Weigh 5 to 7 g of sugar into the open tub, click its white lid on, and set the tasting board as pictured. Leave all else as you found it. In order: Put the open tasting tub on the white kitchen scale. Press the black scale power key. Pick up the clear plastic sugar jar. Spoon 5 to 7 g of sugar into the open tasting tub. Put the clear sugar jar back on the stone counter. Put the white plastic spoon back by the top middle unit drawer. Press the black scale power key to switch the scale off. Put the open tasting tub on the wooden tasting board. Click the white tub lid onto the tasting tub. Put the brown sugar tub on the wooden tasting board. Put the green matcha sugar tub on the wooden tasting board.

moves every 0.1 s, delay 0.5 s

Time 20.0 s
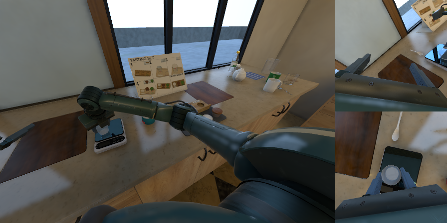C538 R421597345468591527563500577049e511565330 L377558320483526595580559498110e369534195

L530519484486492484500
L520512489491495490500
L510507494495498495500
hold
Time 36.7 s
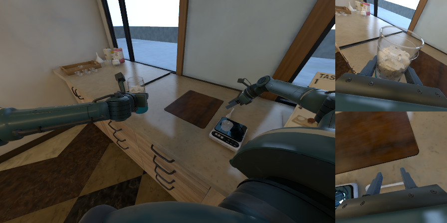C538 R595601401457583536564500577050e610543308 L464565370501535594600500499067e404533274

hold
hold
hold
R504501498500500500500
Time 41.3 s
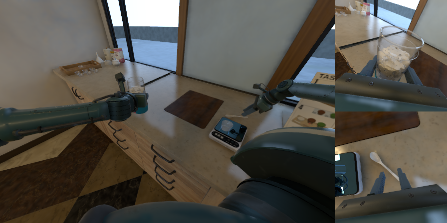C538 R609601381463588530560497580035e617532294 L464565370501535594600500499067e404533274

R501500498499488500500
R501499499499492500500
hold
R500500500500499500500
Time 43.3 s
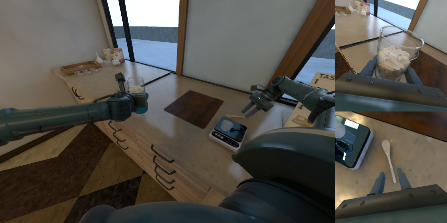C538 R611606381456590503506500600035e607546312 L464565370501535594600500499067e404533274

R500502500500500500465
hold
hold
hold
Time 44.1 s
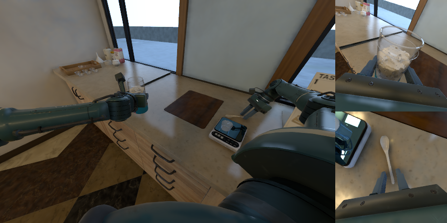C538 R612609382456590503505499600022e607547313 L464565370501534594600500499067e404533274

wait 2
R499495500
R499488500
R497477499
R493470497500501500500
R480473492500502499500
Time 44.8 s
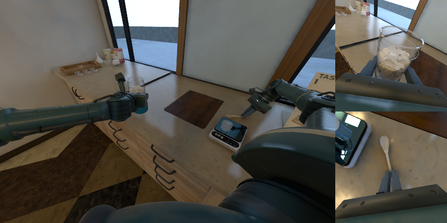C538 R612609382456590503505499600007e606547313 L464565370501534594600500499067e404533274

R467480487500502498500
R458485483500503498500
R454487481500503499500
R452488480499503499500
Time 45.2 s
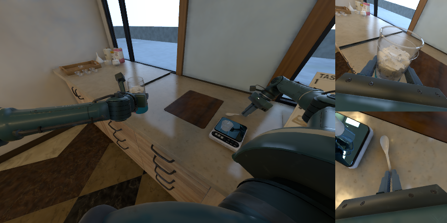C538 R611604382456590502505500600007e608545311 L464565370501535594600500499067e404533274

R452488480499503498500e506492484
R452487481500503498500
R453487481500504499500
R453487481500504499500
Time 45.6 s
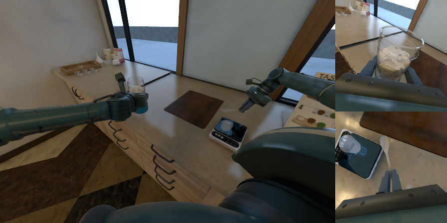C538 R598594377459591504508500600007e614536301 L464565370501534594600500499067e404533274

R452488481500503498500
R452488482499503498500
R452488482499503498500
R452487481500503498500
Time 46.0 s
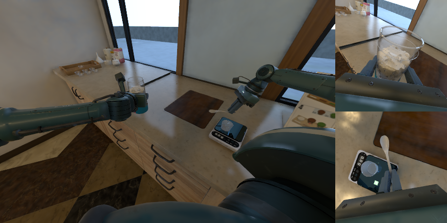C538 R574588367463593505514500599007e617531293 L464565370501535594600500499067e404533274

R452487480500503498500
R451487481499504498500
R451488482499504499500
R453489482500503499500
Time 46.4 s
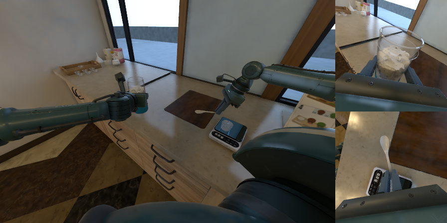C538 R556583359466594506518500598007e617532295 L464565370501534594600500499067e404533274

R458489483500503498500
R468491487e471512529
R480495491499501499500
R491498496500501500500
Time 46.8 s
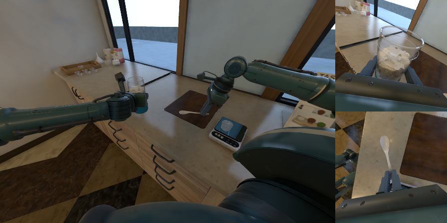C538 R534578351470595507523500597007e612539306 L464565370501535594600500499067e404533274

hold
hold
hold
B500501497
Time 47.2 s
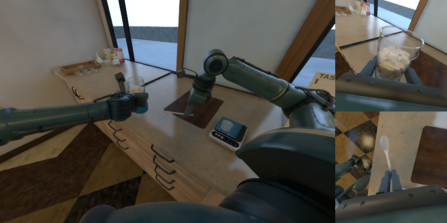C538 R516573343473596508527500596007e597548322 L464565370501535594600500499067e404533274

B500503490
B501505480
B502508470
B502510460
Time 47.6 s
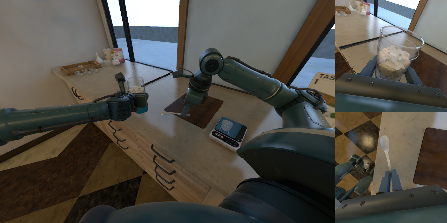C538 R514573343473596508528500596007e597548323 L464565370501535594600500499067e404533274

B502513450
B502515442
B503517436
B504518431
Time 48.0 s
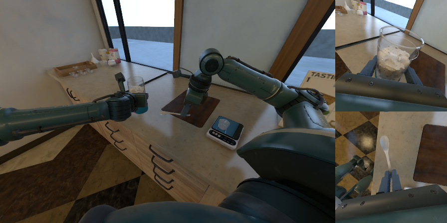C538 R514573343473596508528500596007e597548323 L464565370501535594600500499067e404533274

B504519426
B504520423
B504520422
B504520422
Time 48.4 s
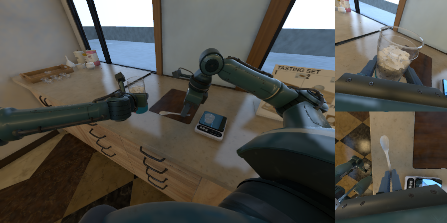C538 R514573343473596508528500596007e597548323 L464565370501535594600500499067e404533274

B504520423
B504519426
B504518431
B503517437
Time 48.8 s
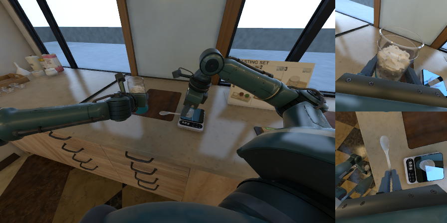C538 R514573343473596508528500596007e595548326 L464565370501535594600500499067e404533272

B503515444
B502512452
B502510461
B501508471
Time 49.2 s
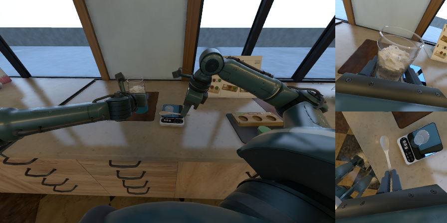C538 R514573343473596508528500596007e597548323 L464565370501535594600500499067e404533274

B501505481
B500502491
hold
hold
